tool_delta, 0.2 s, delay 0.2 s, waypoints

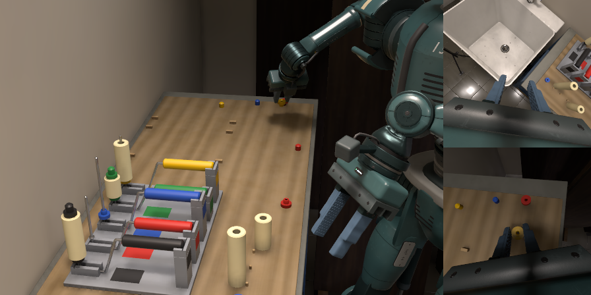R 169 735 1671, -11 84 54, 98 0 20, 24. L 145 525 690, -51 84 -19, -34 1 94, 44. Base. Camera 807, -1 48 88, 100 2 0

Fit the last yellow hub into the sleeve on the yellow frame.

R480459471498500502476 L501500500499500501500 B500500500
